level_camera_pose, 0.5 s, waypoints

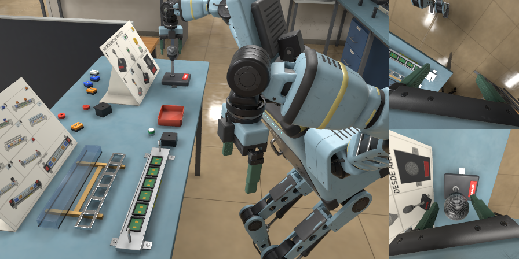R -108 583 1600, -1 100 1, 98 1 18, 76. L 95 430 523, 0 100 0, 28 0 -96, 110. Base. Camera 1604, 1 55 84, 100 -1 0
R473646650499600501598501518076 L524607381500600500528500404110 B500500500

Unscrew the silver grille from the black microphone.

R474646650499600501598501519076
